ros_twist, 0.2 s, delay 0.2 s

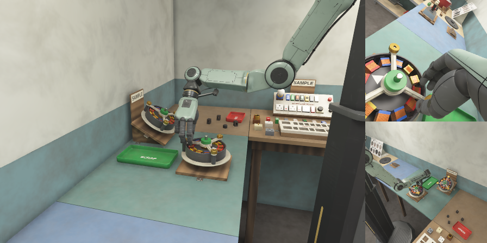R 252 468 118, 1 0 -100, -89 45 0, 31, tips 18 30 149, 31 81 150, 8 80 150, -13 48 80. Base. Camera -690 608 512, 94 -11 -32, -12 -99 0

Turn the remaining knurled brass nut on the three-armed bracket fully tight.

twist: {linear: {x: 0.084, y: 0.139, z: 0.002}, angular: {x: 0.00, y: 0.00, z: 0.00}}
gripper: {position: 0.030}
thumb: {thumb_x: -0.012, thumb_y: -0.014, thumb_z: 0.001}
index: {index_x: 0.000, index_y: 0.000, index_z: 0.000}
middle: {middle_x: 0.000, middle_y: 0.000, middle_z: 0.000}
ring: {ring_x: 0.000, ring_y: 0.000, ring_z: 0.000}
cmd_vel: {linear: {x: -0.002, y: 0.000}, angular: {z: 0.00}}
